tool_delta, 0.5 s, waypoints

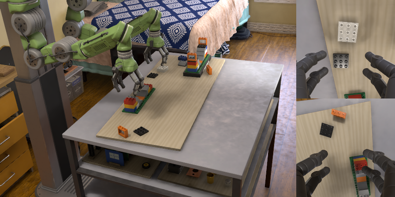R -136 742 1451, 0 100 0, -87 0 49, 66, tips 19 -41 147, 18 41 147, -18 40 146, -18 -41 146. L -13 832 1941, 0 100 0, 87 0 -49, 72, tips 18 44 146, 18 -44 147, -18 -43 147, -18 43 146. Base. Camera 923, -3 48 88, 100 7 0

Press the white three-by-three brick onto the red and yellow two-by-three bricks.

R502499501500500499501t500500500i500500500m500500500r500501501 L523503510500500500499t500500500i500500500m500500500r500500500 B500500500
